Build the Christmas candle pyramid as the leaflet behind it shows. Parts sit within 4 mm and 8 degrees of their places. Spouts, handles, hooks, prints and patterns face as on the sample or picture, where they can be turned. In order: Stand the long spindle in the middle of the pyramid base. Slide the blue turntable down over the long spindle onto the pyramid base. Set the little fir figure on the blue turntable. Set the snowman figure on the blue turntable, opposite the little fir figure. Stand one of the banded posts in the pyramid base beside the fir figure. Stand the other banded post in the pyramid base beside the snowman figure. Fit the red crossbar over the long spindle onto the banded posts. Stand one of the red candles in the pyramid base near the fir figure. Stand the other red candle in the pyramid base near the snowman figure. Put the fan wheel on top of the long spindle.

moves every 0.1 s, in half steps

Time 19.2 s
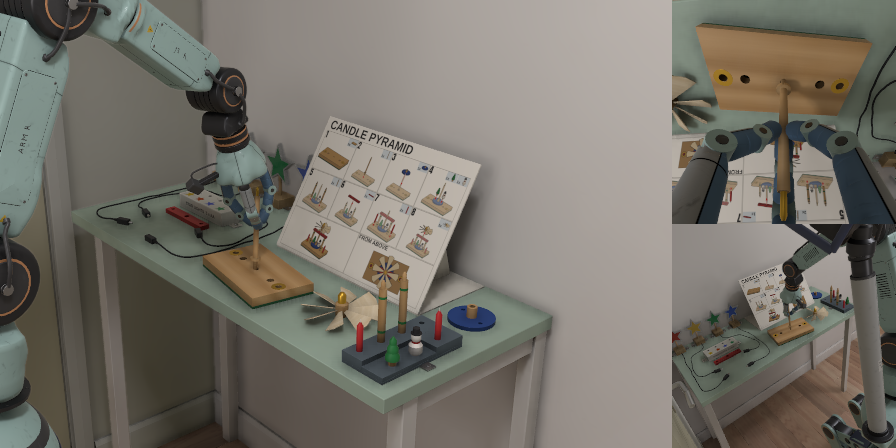C522 R465653625523596519485484598005t500489646i509505647m492505647e404549554

R498502498503500494500
R498506500502500496500
R500508500
R500510500
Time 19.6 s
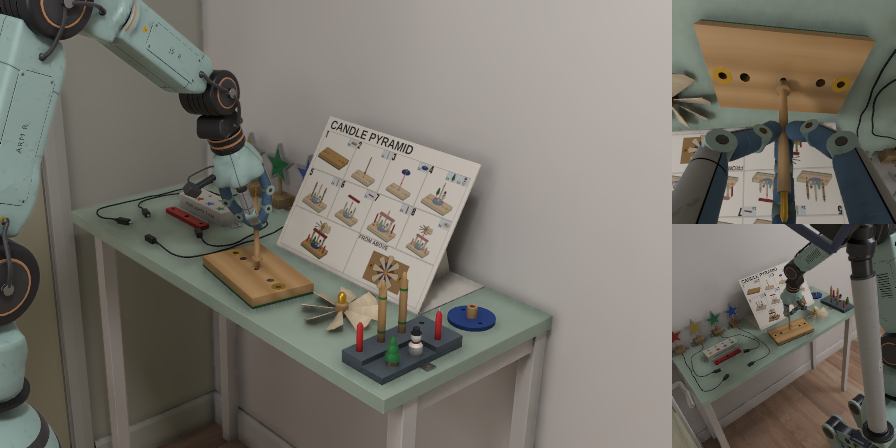C522 R465654625526594520485483597005t500489646i509505647m492505647e403548553

R500512500
R500510500
hold
Ri491490494m509495495
hold
R500504500
R500502500
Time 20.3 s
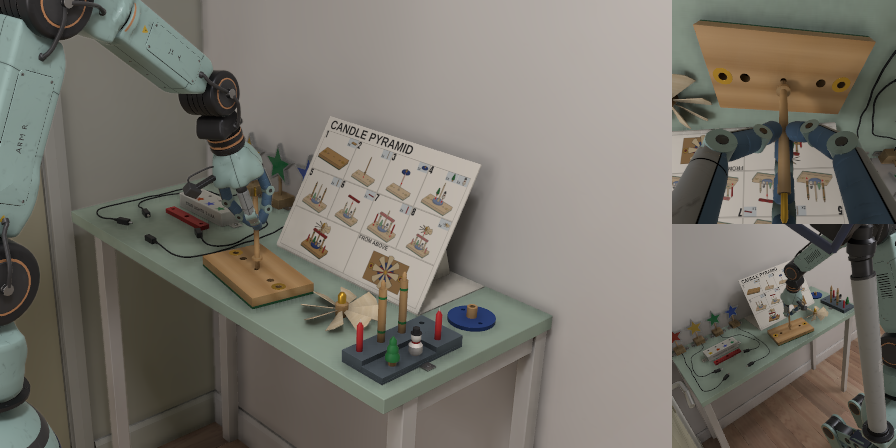C522 R464654625526594520485483597004t500489646i509506646m492505647e403548553

hold
R500504498500500502500
R500508498
R500512498
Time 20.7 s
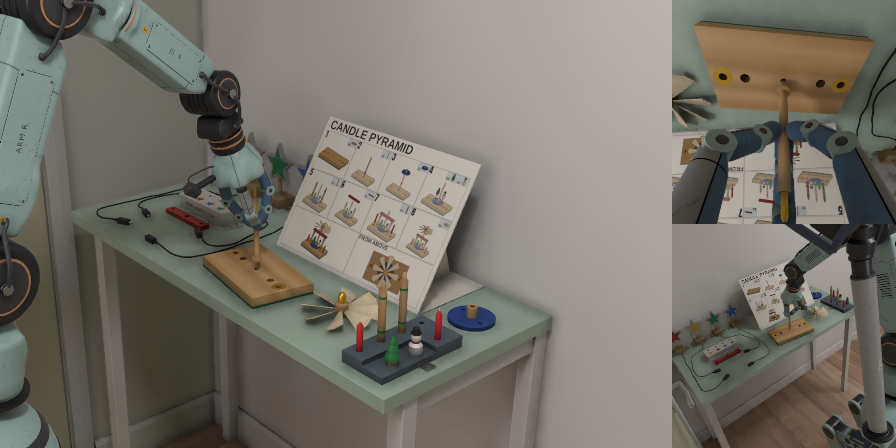C522 R464654625525595520485483597004t500489646i509506647m492505647e403548553

hold
hold
hold
R500506502
R500502502498500502500
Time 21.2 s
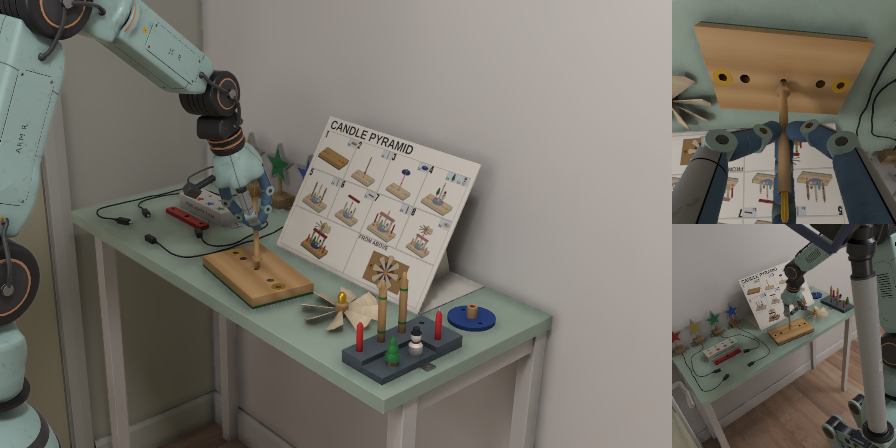C522 R464654625525595520485483597004t500489646i509506647m492505647e403548553

R502502500
R502504500498500502500
R500508500498500502500
R500512500498500502500i491489494
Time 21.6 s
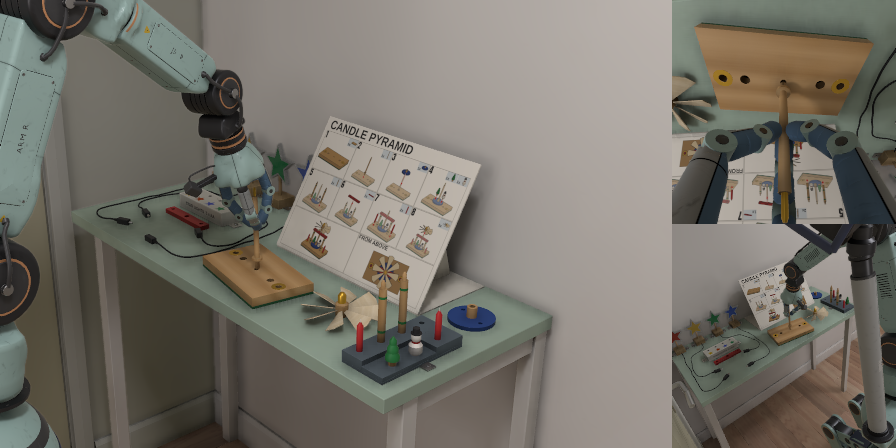C522 R464654625524595520485484598004t500489646i509506647m492505647e404548553

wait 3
R500508500
R500504500
R502500500498500502500
R502496502
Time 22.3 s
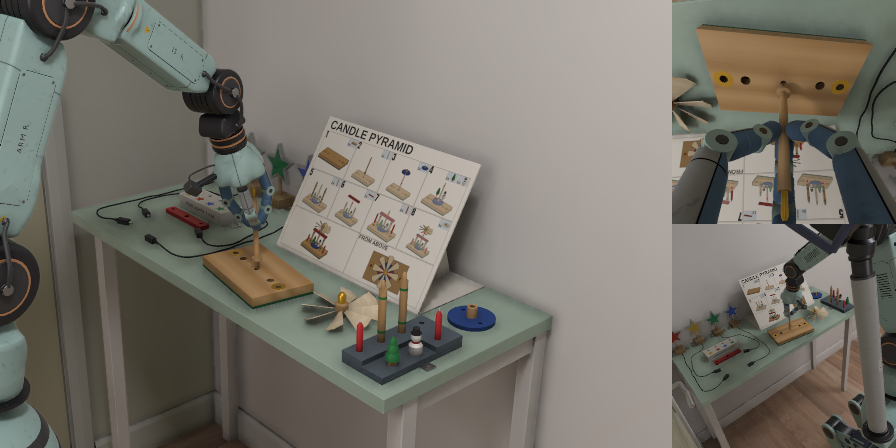C522 R464654624523595519485484598005t500489646i509505647m492505647e404549554

R502494502498500502500
R500496500498500502500
R500498500
hold
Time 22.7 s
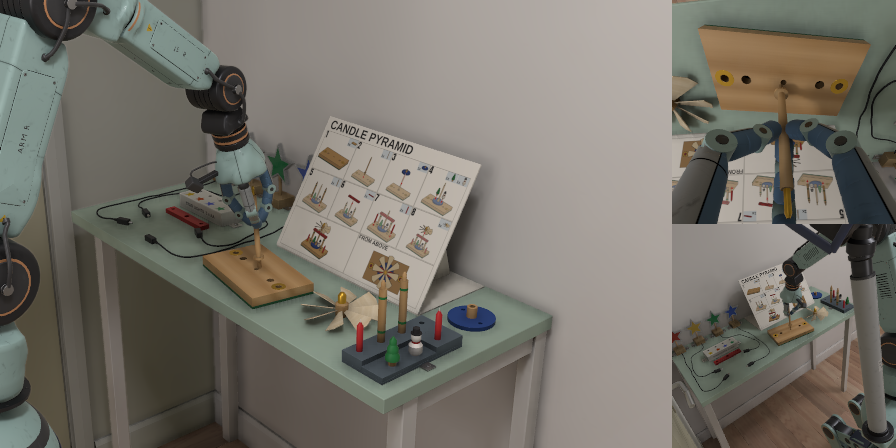C522 R465653625522596518485485598005t500489646i510505647m492505647e404549554

hold
hold
R500500500500500502500
R500500500500500504500
R502500500501500506500
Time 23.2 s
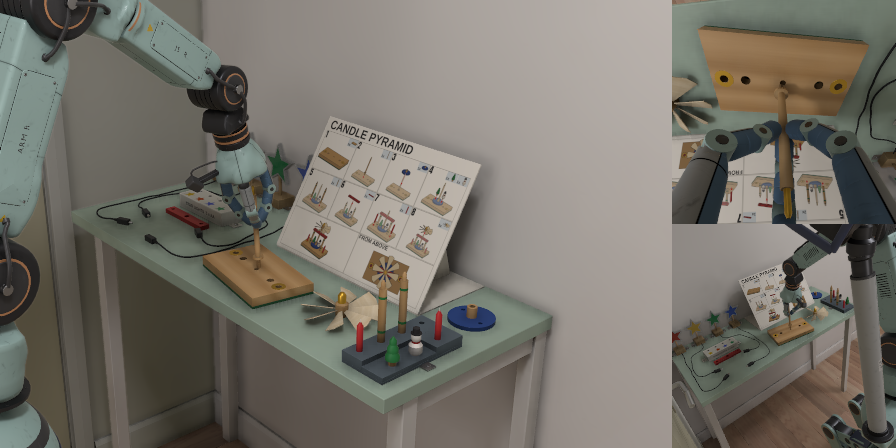C522 R464653625521596518485485598005t500489646i510505647m492505647e404549554

R502500500501500508500
R502500500501500506500
R500502500498500504500
hold
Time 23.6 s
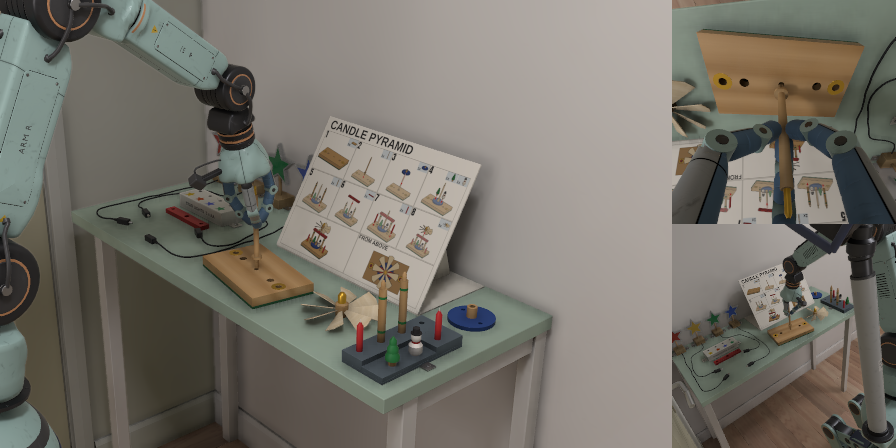C522 R465653624516597518486484598005t500489646i510505647m492505647e405549555

hold
hold
R500502502
R500506502
R500508502
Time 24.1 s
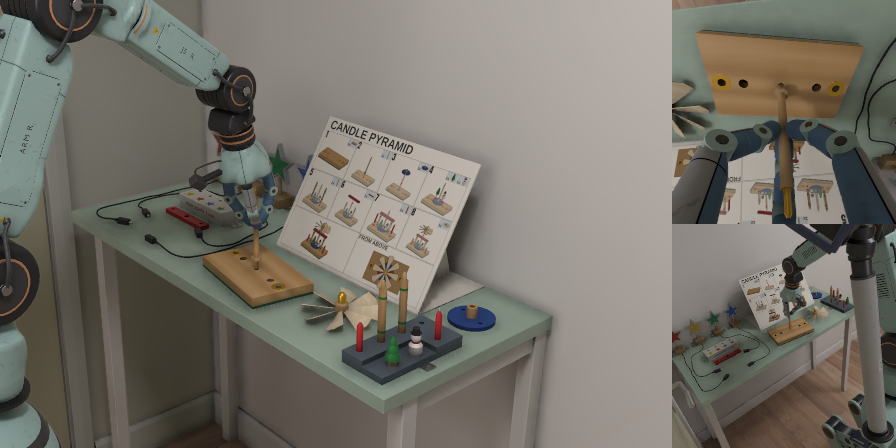C522 R465654625516597518486485598005t500489646i510505647m492505647e406550555

R500508500t501509496i490490493m507495495
hold
R500502500
hold
hold
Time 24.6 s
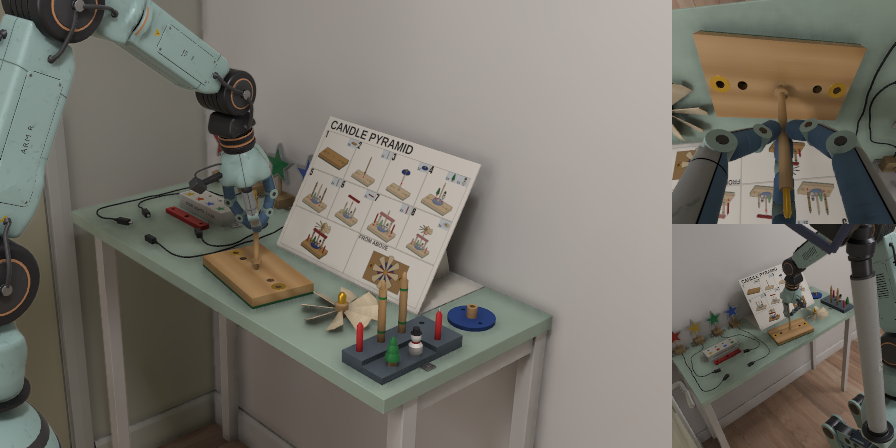C522 R465655625516597518486484598005t500489647i510505647m492504646e406550556

R500504500
R500508500
R500510500
R500512500
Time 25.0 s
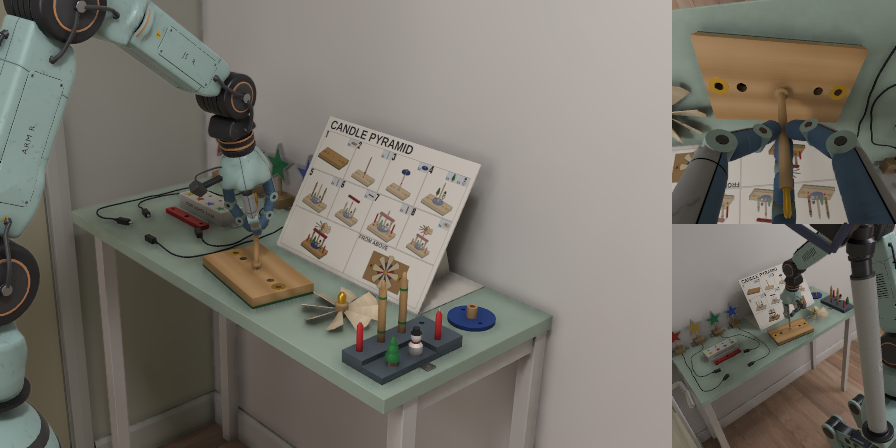C522 R465656625516597518486484598005t500489647i510505647m492504646e407550556

R500512500
R500510500
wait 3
Rt501505498i495495497m503498498
Rt500499500i499500500m501500500
Rt500498500i502501500m498501500
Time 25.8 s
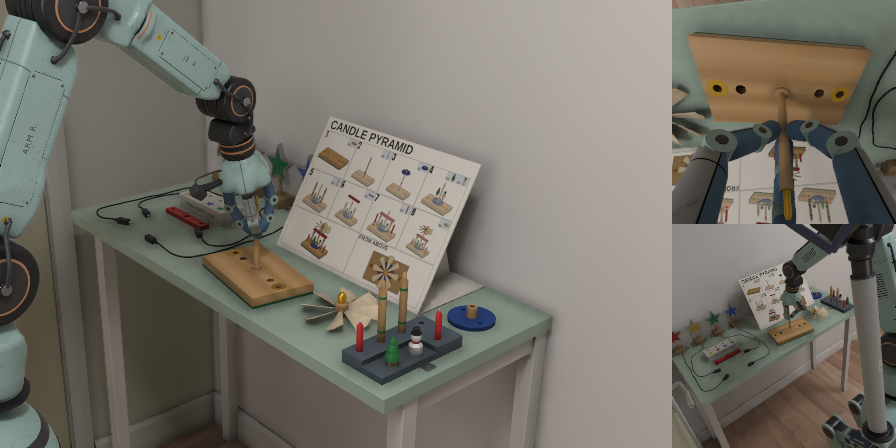C522 R465658625516597518486484598006t500488647i510506647m491505647e407550557

Rt500496500i504501500m497502500
Rt500490500i510505500m490506500
Rt500490500i510505500
R500500500500498500500t500494500i506504500m493504500
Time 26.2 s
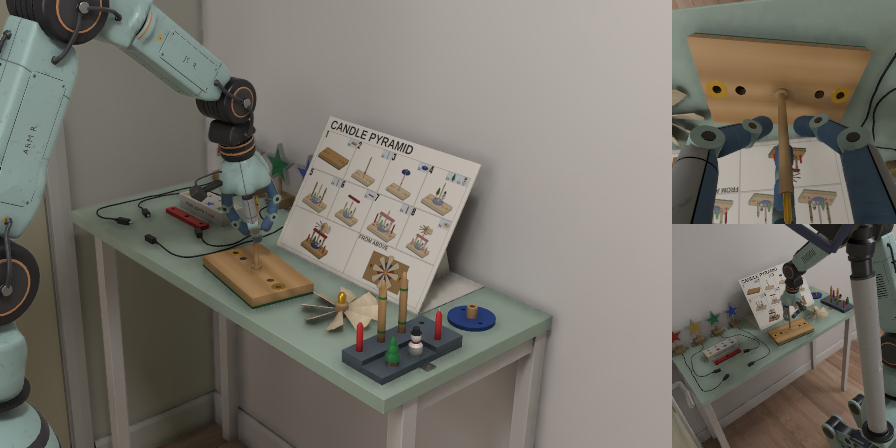C522 R465658625516597518486484598026t500478647i518510647m483510647e407550557

Rt500499500
R500494500
R500484500
R500470500
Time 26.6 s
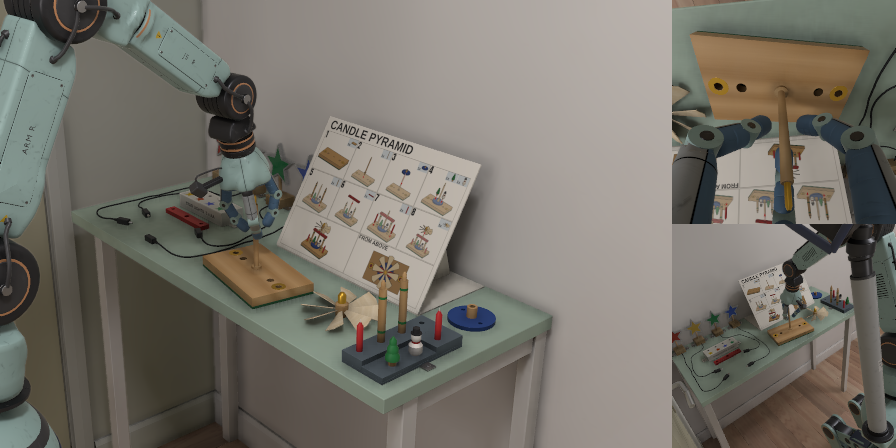C522 R465656625516597518486484598028t500478647i519511647m481511647e407550556

R500454500
R500444500
R500440500
R500440500
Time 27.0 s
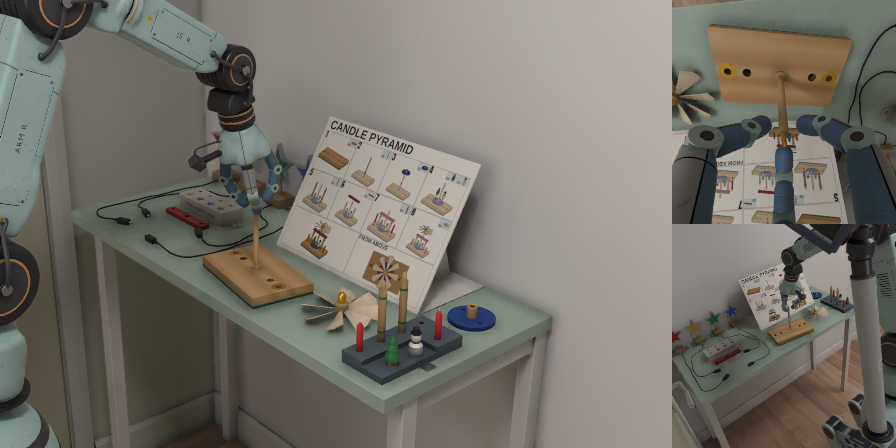C522 R465643625516597518485484598028t500478647i519511647m481511647e403548553

R500440500
R506440497500502500500t500498500i501501500m499501500
R515440492502506500500
R536462482504514502500
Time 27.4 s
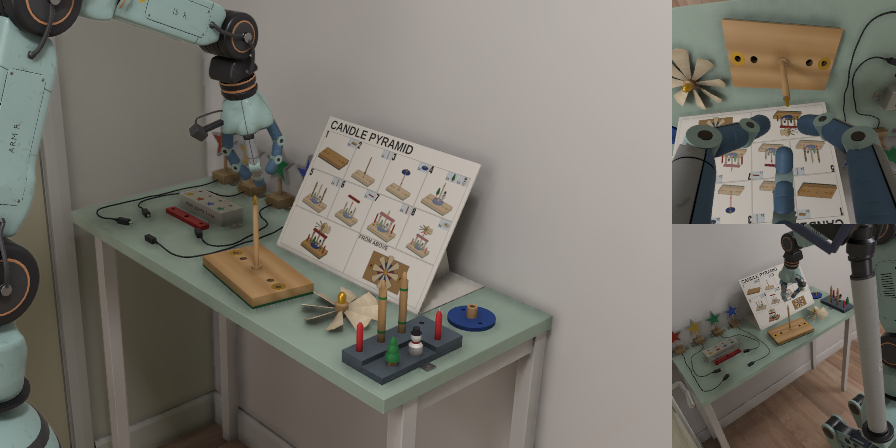C522 R467630624516597518489483598030t500477647i520511647m481512647e401547549

R567492469504526504500m499500500
R586516461504532504500
R590524459506532501500
R590524457508534501500
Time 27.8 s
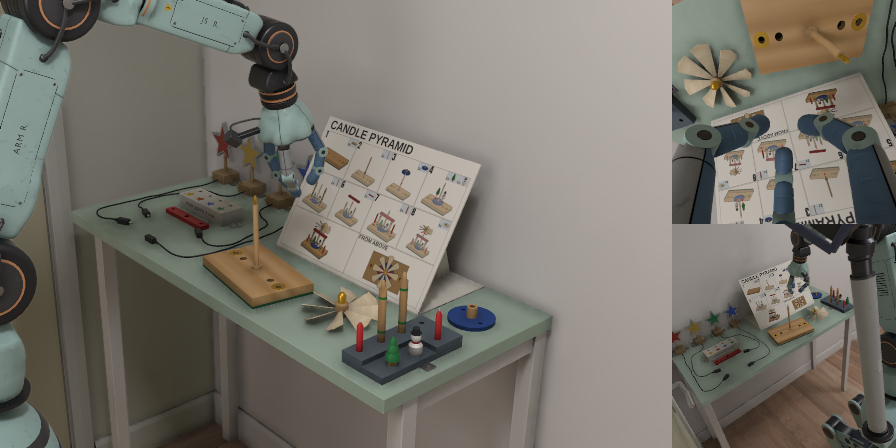C522 R486634615518597519512479597031t500476647i520512647m480511647e406549552

R590524455508534501500
R592524456506534501500
R590524457506534501500
R588524457506534501500
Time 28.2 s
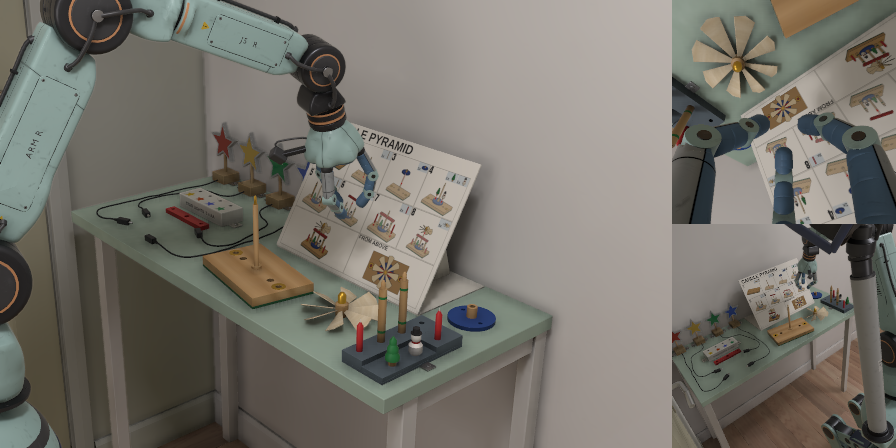C522 R504638606520596519535475590031t500476647i520512647m480511647e417553555

R590524457506534499500
R592526456508534499500
R592526456508532501500
R588524459508532501500
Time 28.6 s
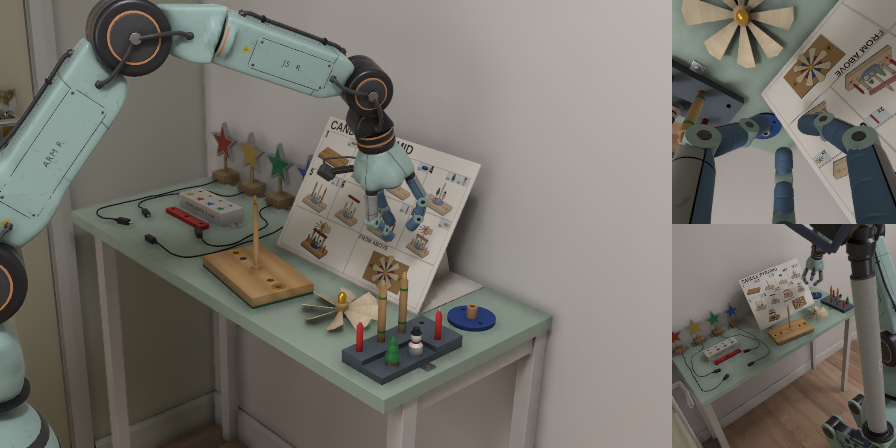C522 R526644595524595519559470575031t500476647i520512647m480511647e430561556

R588526459508534501500
R587526465508532499500
R585530471508530499500
R579538484506526499500
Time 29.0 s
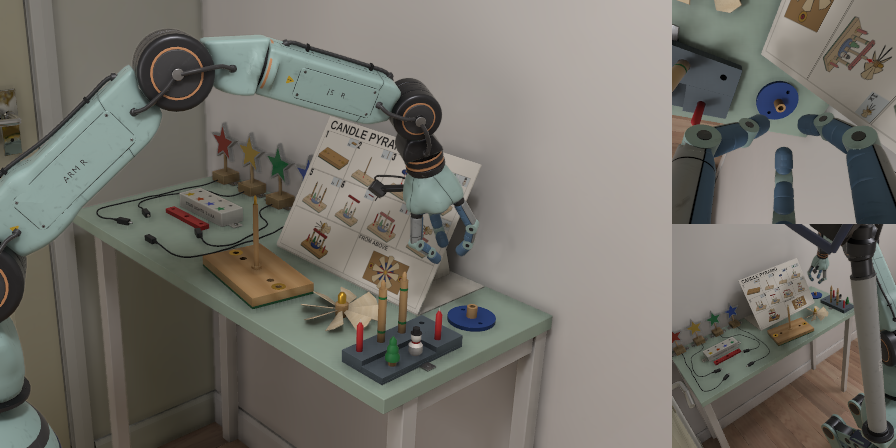C522 R543650589527595518574468559031t500476647i520512647m480511647e444572555

R570548501506522499500
R556554512504516500500
R535554512502510500500
R517546510502504498500
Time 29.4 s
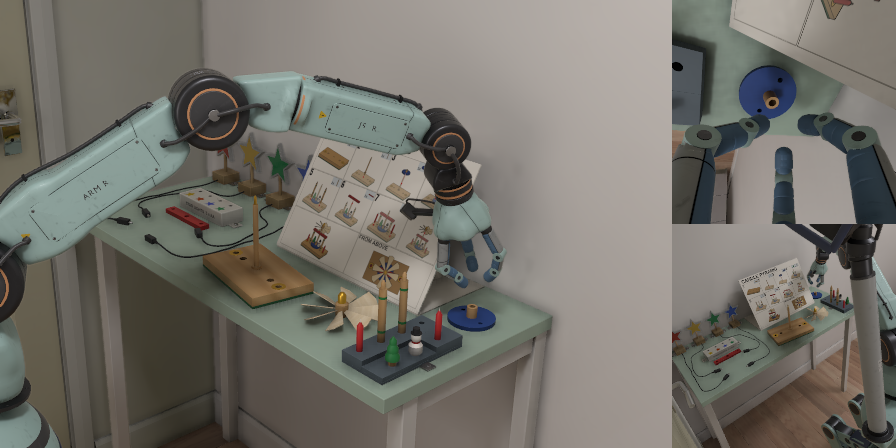C522 R556663590528594517581467548031t500476647i520512647m480511647e455586556

R505534506
R500520502
hold
hold
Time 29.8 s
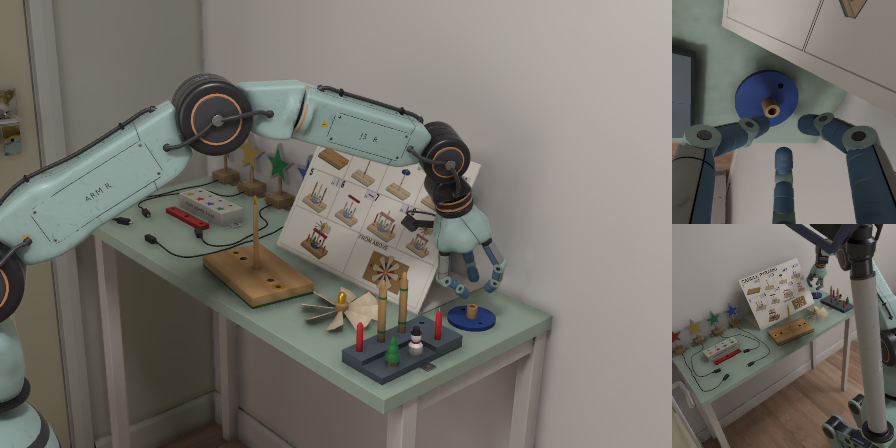C522 R556666590529594518581466548031t500476647i520512647m480511647e456588557

hold
R498508498
R496520498
R498536500
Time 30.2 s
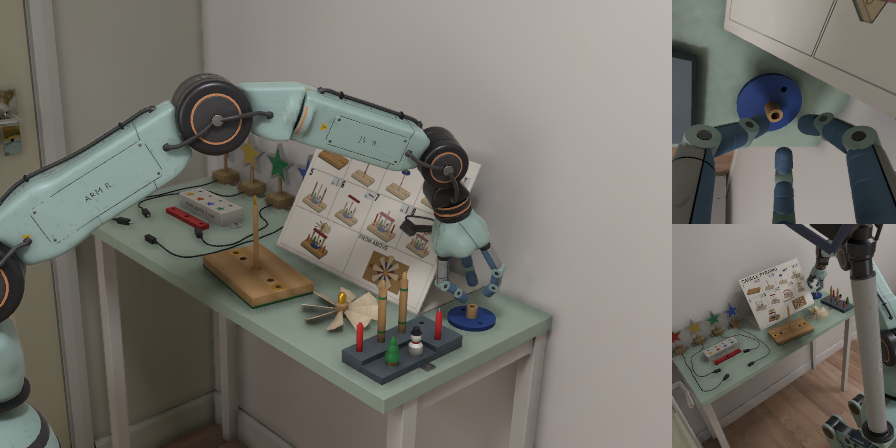C522 R556668590529594518581466548031t500476647i520512647m480511647e456587557

R498546500500500502500
R500538500
R500524500t500505500i496498500m504498500
R498514500t500504499i494496498m506497498
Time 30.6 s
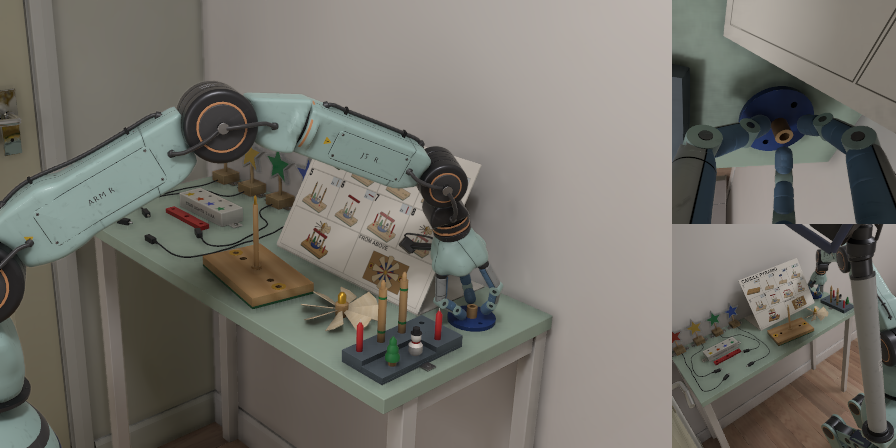C522 R556676590528594518581467548029t500477647i520511647m480511647e458590557

R500508500t500504500i496498500m504498500
Rt500505498i492495496m507496497
R500506500t500510496i487492493m513493493
Rt500510495i485491491m514492492
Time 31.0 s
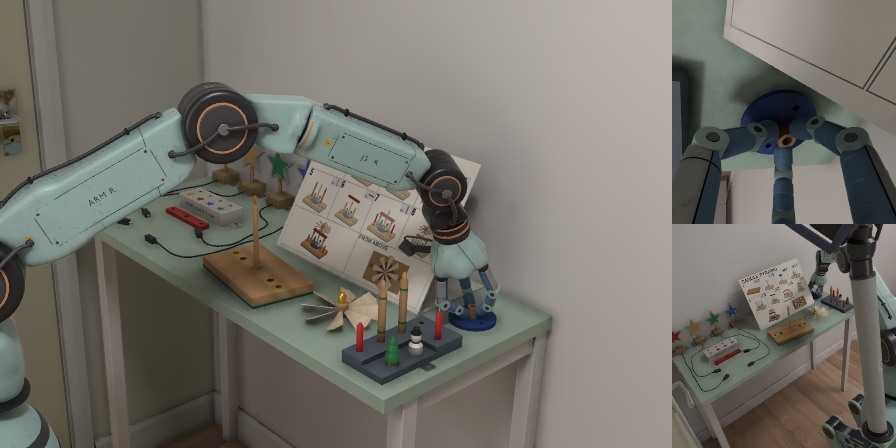C522 R556678590529594518581466548013t500486644i513506645m487507644e458591558

Rt500511495i482491490m517491490
R500500500t500510495i482491489m518491490
R500494500
R500484500
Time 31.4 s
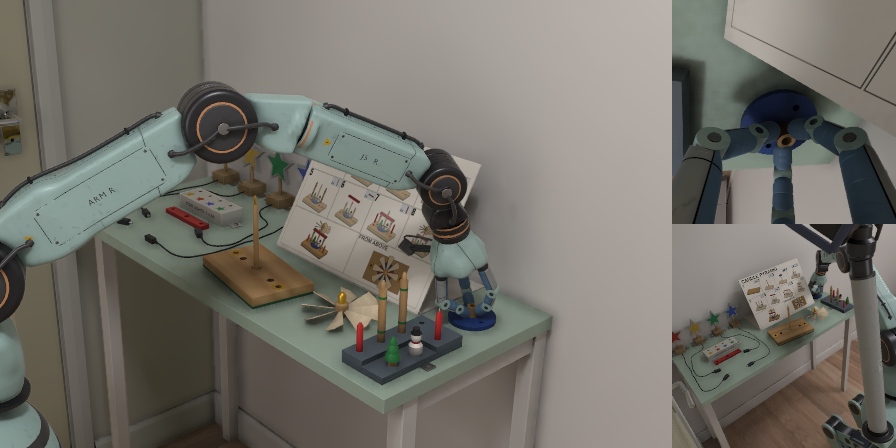C522 R555677590528594518581467548011t500487644i513505644m487506644e458590558

R502470500t500510495
R502464500
R500468500m517492490
R500478500
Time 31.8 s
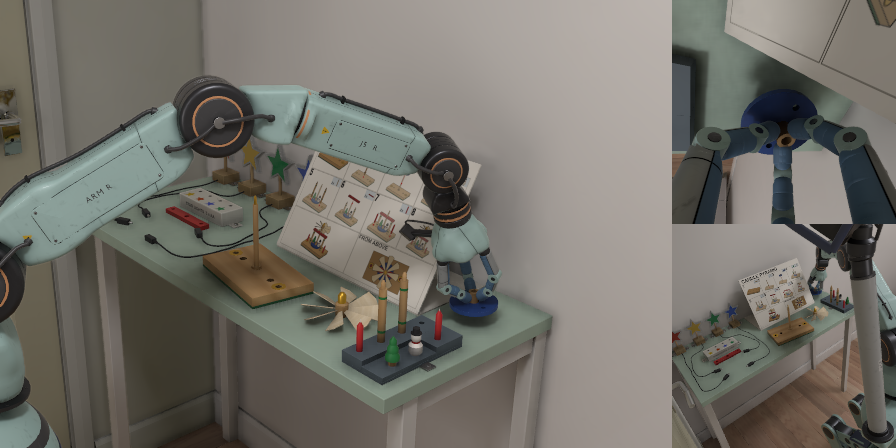C522 R556670590529594518581466547011t500487644i513505644m487506644e457588557

R500490500
Ri481493490
hold
hold
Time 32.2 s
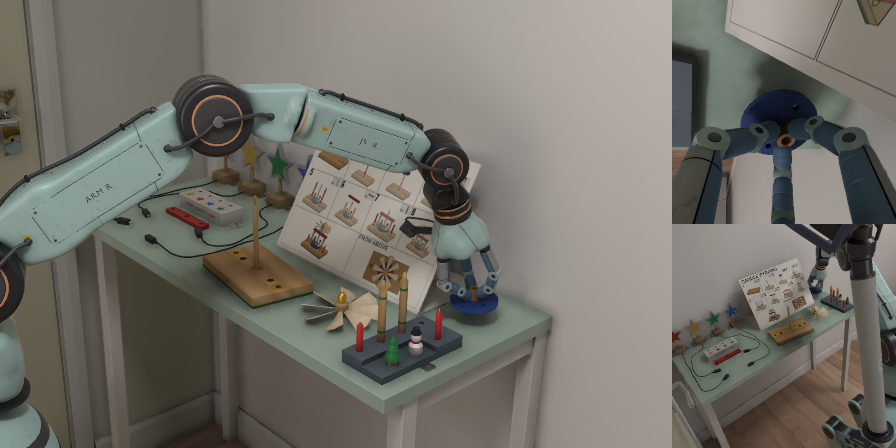C522 R556669590528594518581466547011t500487644i513506645m487506644e456588557

R494492497
R485484491
R470472483
R456462478500500498500i481493489m518493490
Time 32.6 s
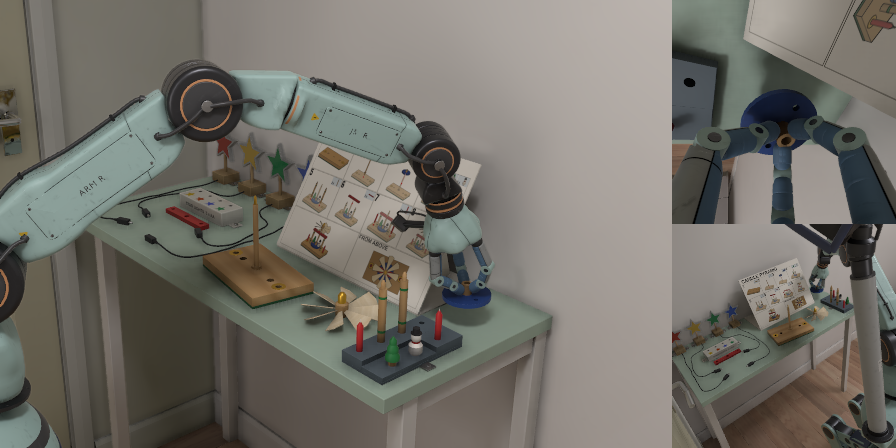C522 R551665587529594518581466547011t500487644i512506645m487506644e453582556

R442452480
R430446485500498500500
R423448496502498500500
R420452506502498498500
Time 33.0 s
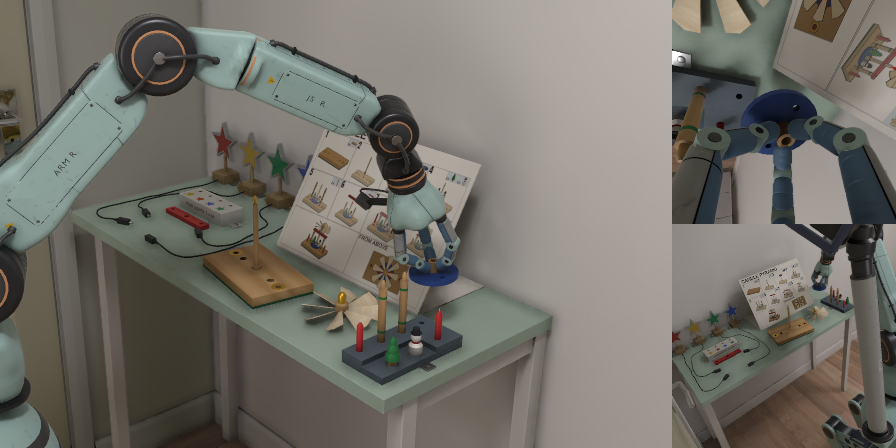C522 R536653585531593519580464548011t500487644i512506645m487506644e439567554

R419460516
R422466526500498500500
R427472534500498500500
R428476540500498498500
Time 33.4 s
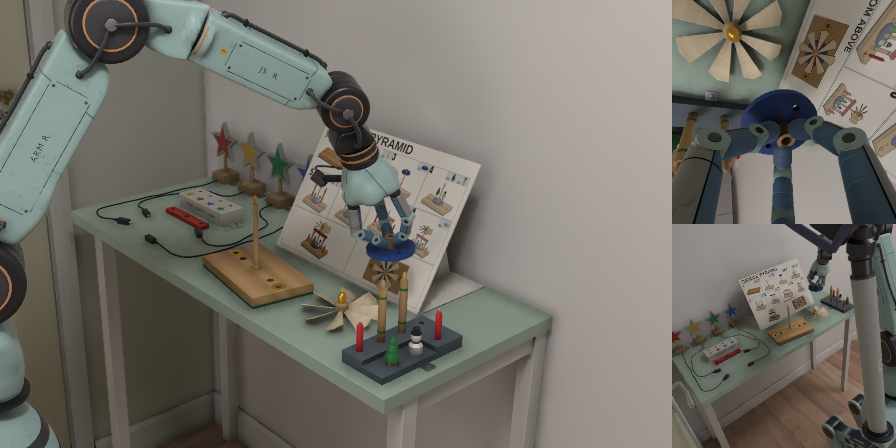C522 R519646592532593520579462549011t500487644i512506645m487506644e424556553

R428478542502498498500
R430478541
R428478542502498500500
R428480544502498498500m519494490
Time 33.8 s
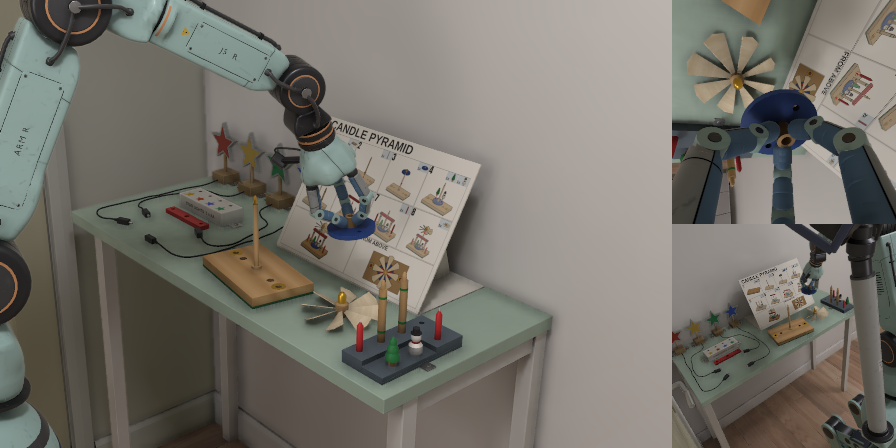C522 R503641601534592521577460549011t500487644i512506645m487506644e411550551

R428480544
R428478542502498500500
R428478542502498498500
R430480541
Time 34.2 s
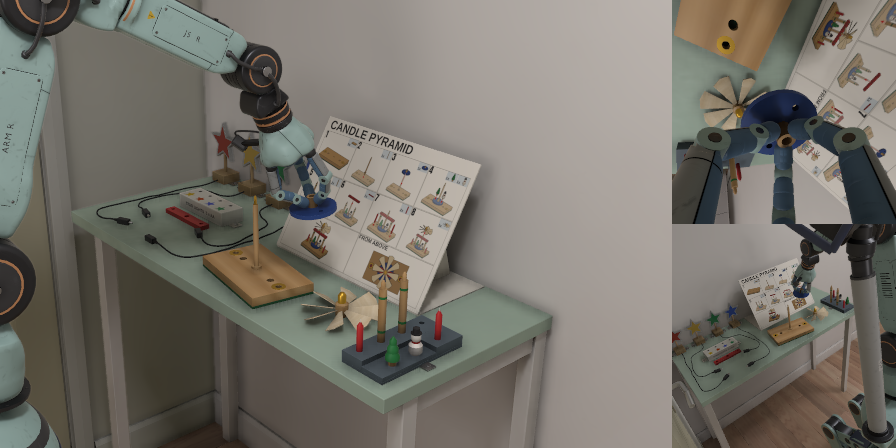C522 R487637610536591522576458550011t500487644i512506645m487507645e401546548

R430480541502498500500
R428480544502498500500
R428478542502498498500
R430482541
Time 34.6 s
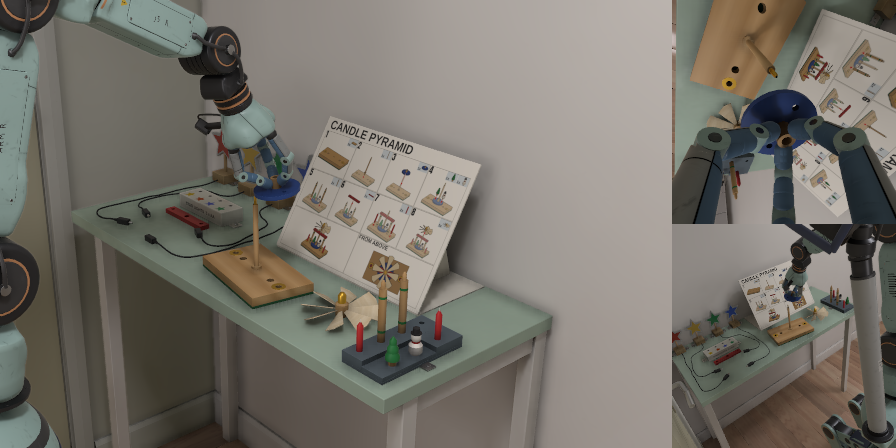C522 R471632620537590523575456550011t500487644i512506645m487507645e395545543

R441494534502498500500
R458508526
R475518515500498500500i480494488m519492489
R492520505
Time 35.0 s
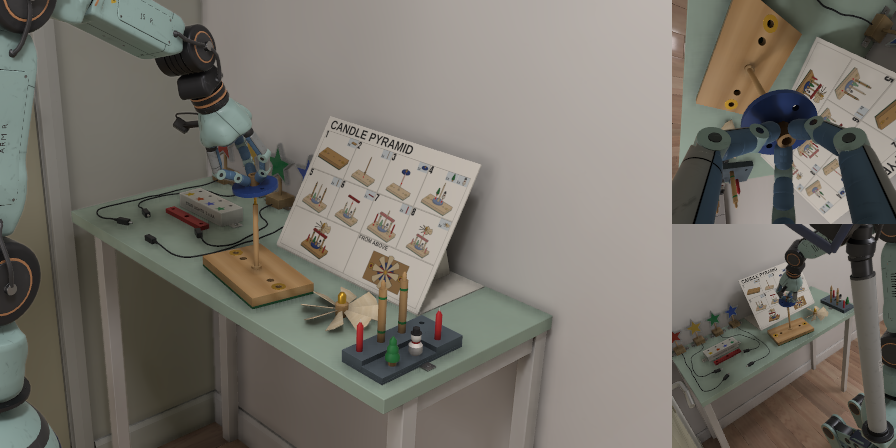C522 R463634624537590524574456551011t500487644i512506645m487507645e395544542

R500512500
hold
hold
R500500500
R500502500
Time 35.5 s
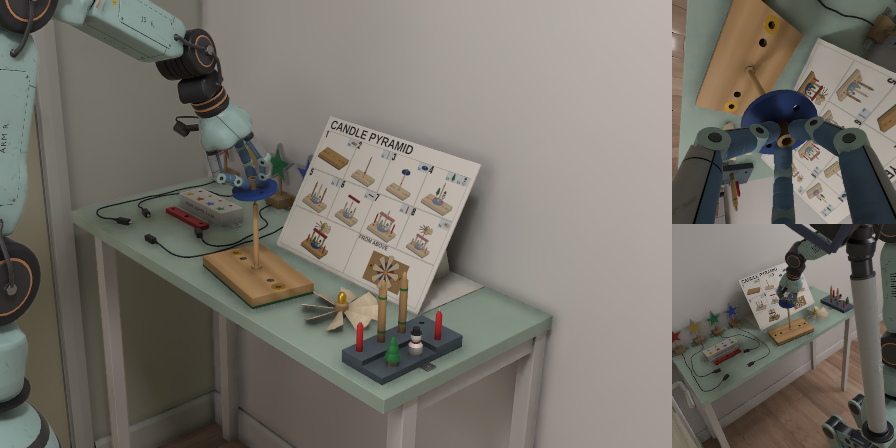C522 R463635624537590524574456551011t500487644i512506645m487506645e395544542

R500506500502498498500
R498510498502498496500
R496514496502498496500
R496516496502498496500
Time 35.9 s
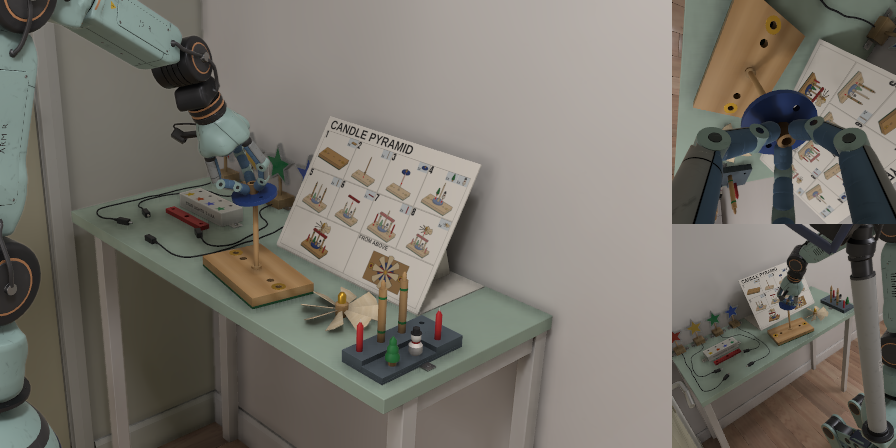C522 R463638624539588526572453551011t500487644i512506645m487506645e395544542

R496516496502500496500
R496516496
R498514498t500509495m520493488
R500510500
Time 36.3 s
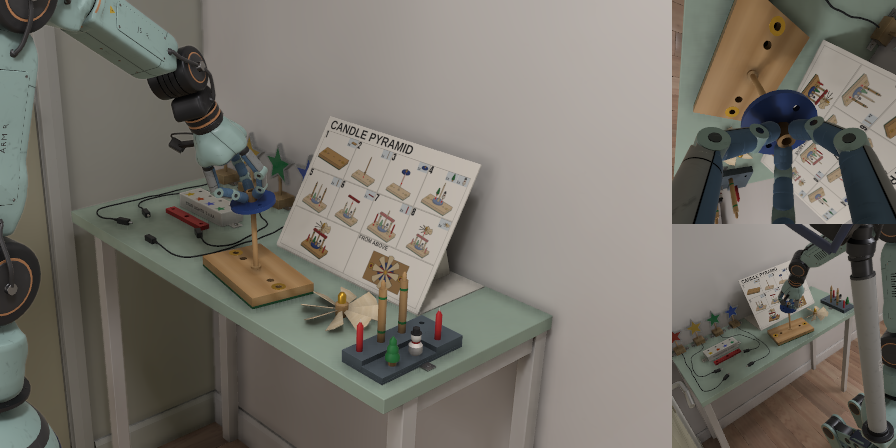C522 R462641624540588526571452551011t500488644i512506645m487507645e395544542

R502508500498500502500
R502508500495500507500
R502508502495500509500
R502508502497500506500
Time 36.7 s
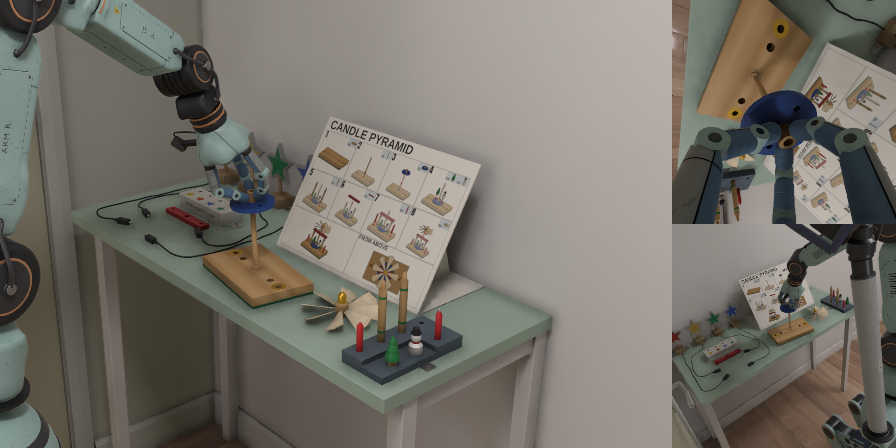C522 R462641624537590524573456552011t500488643i512507645m487508645e396545544

Rt500507497i480492488
R500508500498500502500
hold
hold
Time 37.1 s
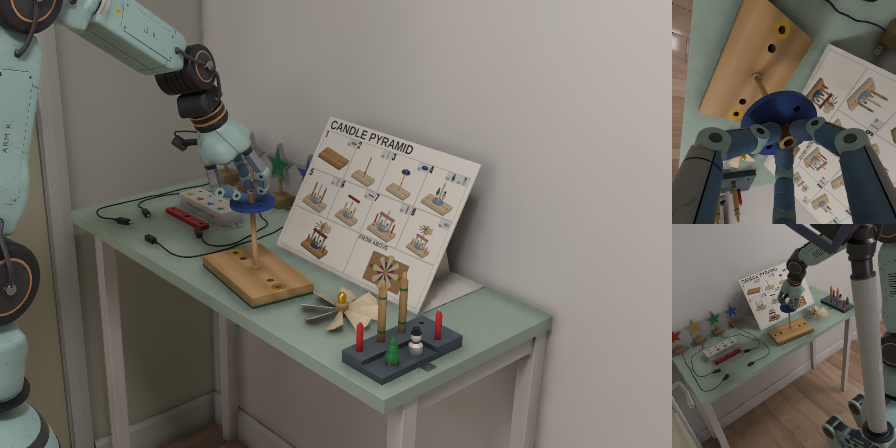C522 R462641624536590524574457552011t500489643i512507645m487508645e396545544

R502502500
R502498500
R500492502
R500484502
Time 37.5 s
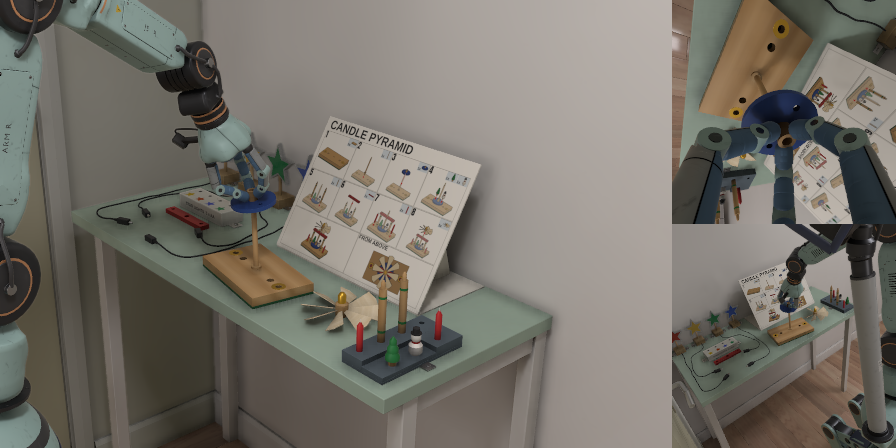C522 R462640624536590523574457552011t500488644i512507645m487507645e396545544

R500484500
R500488498
R500492500m520493488
hold
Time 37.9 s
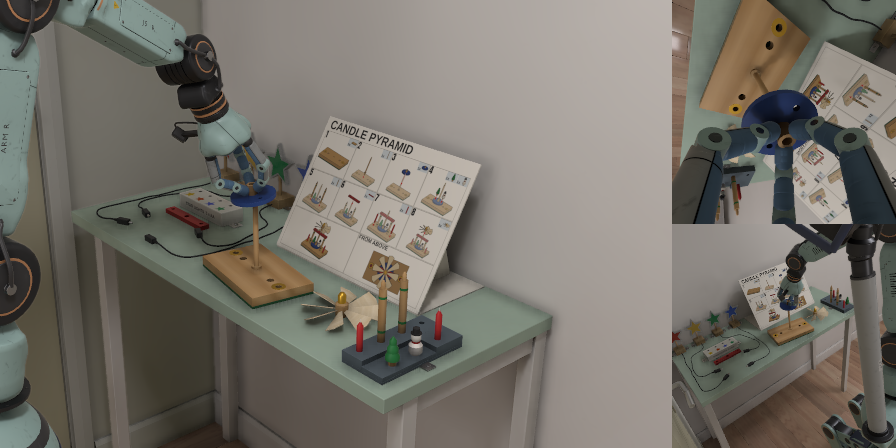C522 R462637624536590523574457552011t500488644i512507645m487507644e395545543

Ri479493488
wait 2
R500504502502502500500
R502506502504502500500
R500510500504502498500
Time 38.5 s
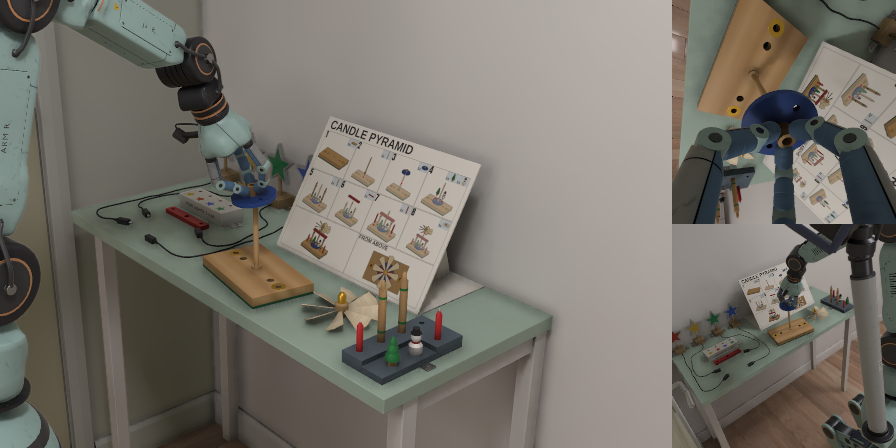C522 R463638624536590524574456551011t500488644i512507645m487507644e396545543

R498514496
R496514498502500498500
R498512500
R500508500498500502500i479494488
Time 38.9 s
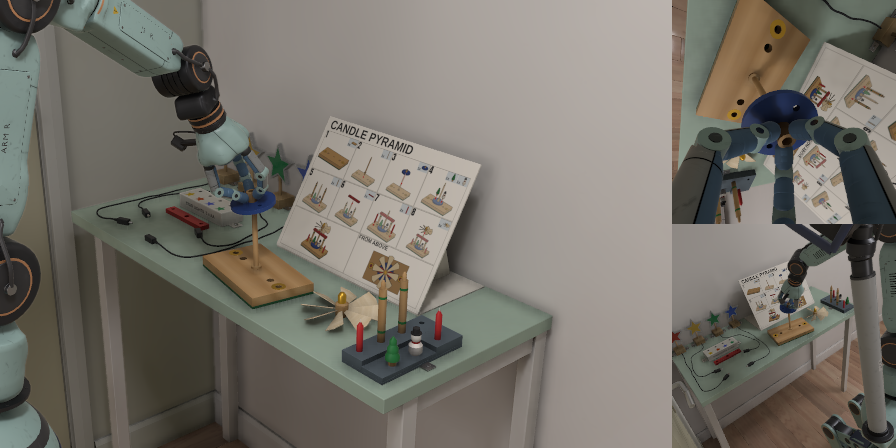C522 R462641624537589525574455550011t500488644i512507645m487507644e396545543

R502506500497500506500
R502504502497500506500
R502502502496500504500
hold
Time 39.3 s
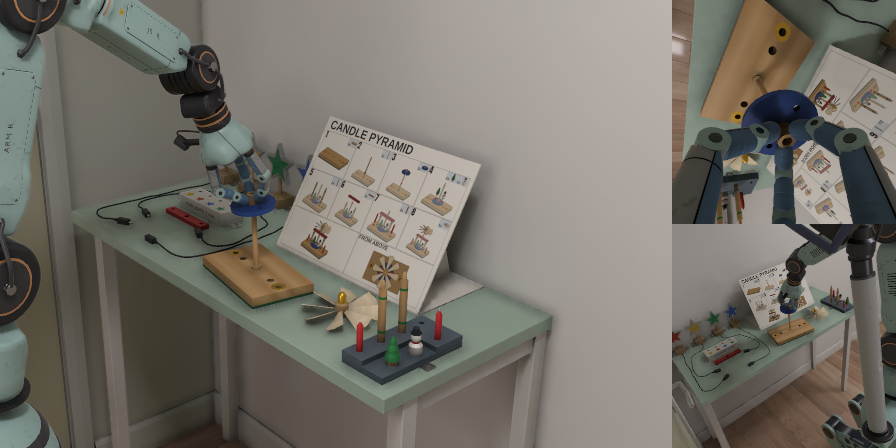C522 R462642624534591523576459551011t500488644i512507645m487507644e397545545

hold
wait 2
R502504500498500502500
R502508500496500504500
R502516502495498507500
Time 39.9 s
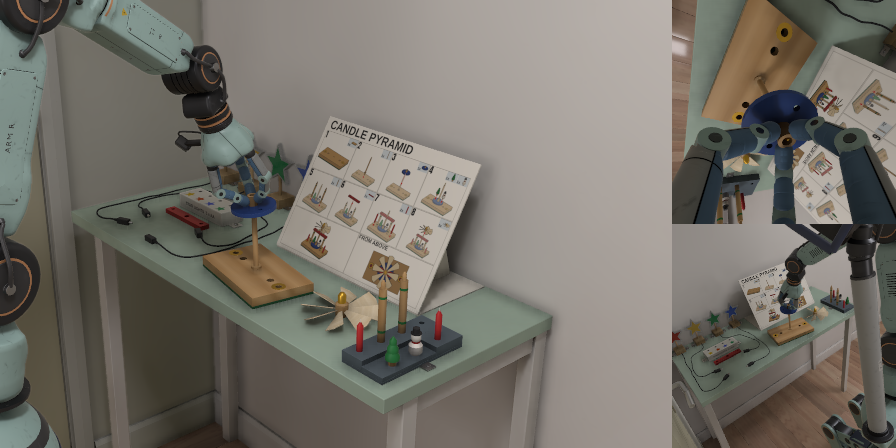C522 R463643624532592522576461552011t500488644i512507645m487507644e398545546

R504526502495498507500
R504534502496500504500
R502540500500500500500
R502544500504500498500
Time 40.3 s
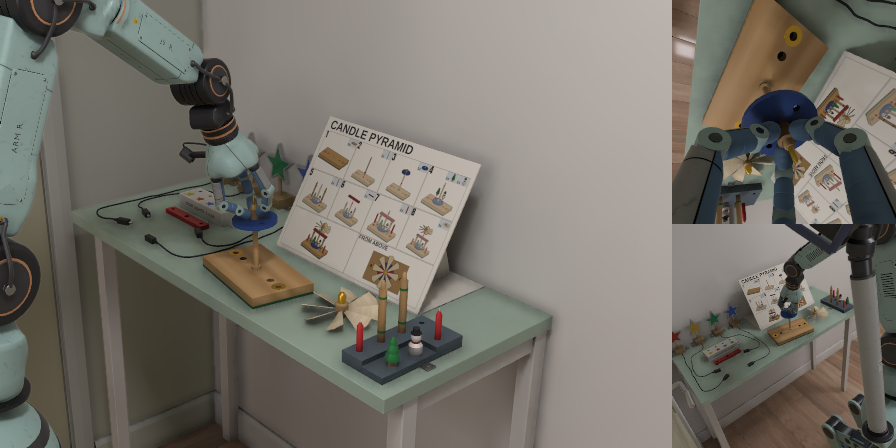C522 R463650624529594519577465553011t500488644i512507645m487507644e401547550

R502544500506500495500
R502546500505500493500
R500544500507500491500
R500544500507500491500
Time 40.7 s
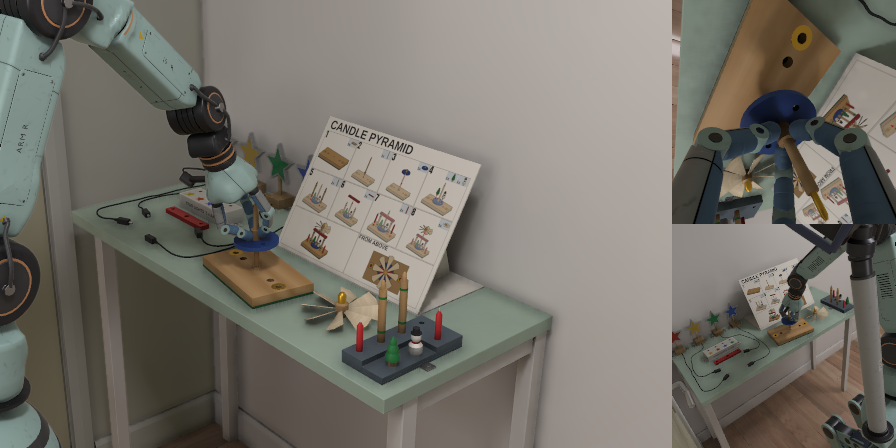C522 R464660624534591523575459552011t500488644i512507645m487507644e403548553

R500544500505500491500
R500538500504500496500
R498532500
R500522500
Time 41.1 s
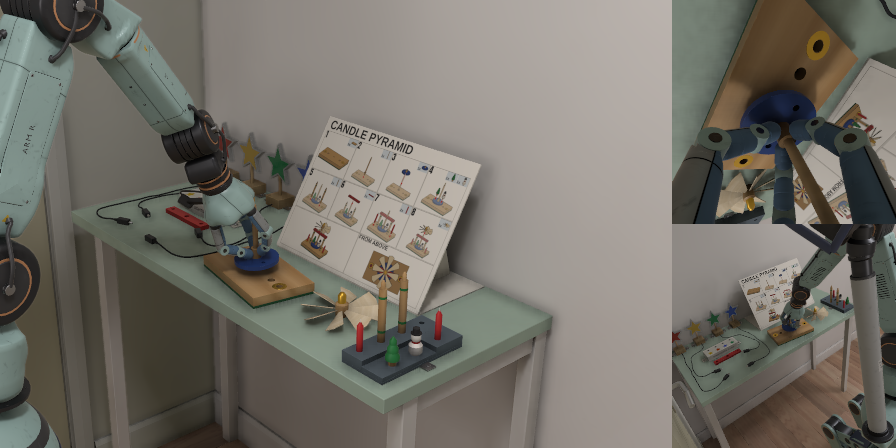C522 R464668624537589526574455550011t500488644i512507645m487507645e406550557

R500516500
R500508498
R500504498
hold
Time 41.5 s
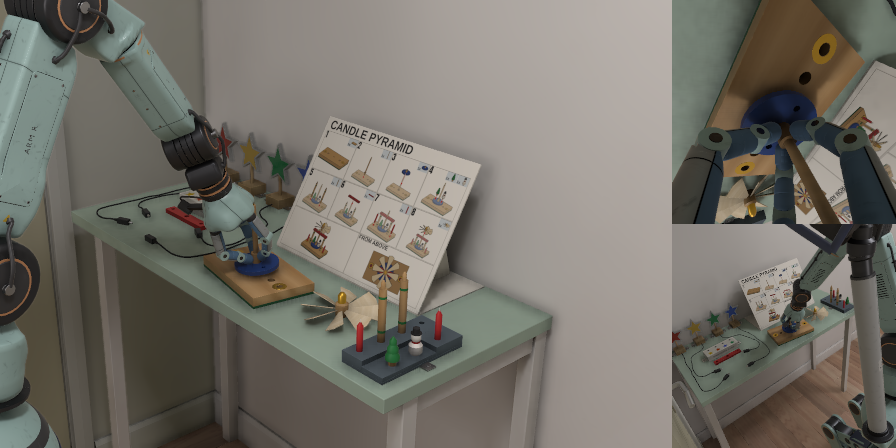C522 R464670624537589526574455550011t500489643i512508645m487508645e407551558

hold
R502500500t500503499i489496495m511496495
Rt500499500i499500500m501500500
R500498500t500498500i502501500m498501500
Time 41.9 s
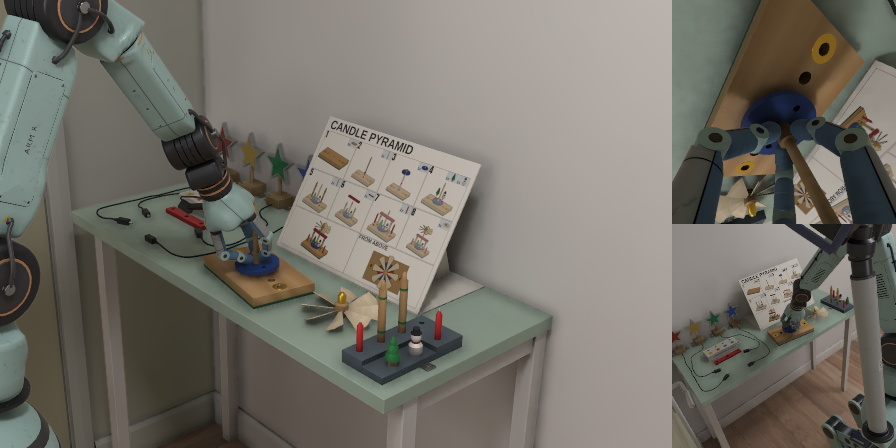C522 R464670624537589526574455550014t500488644i513508646m486509645e407551558

R500496500t500497500i502501500m498501500
R500494500
R500492500
R500486500
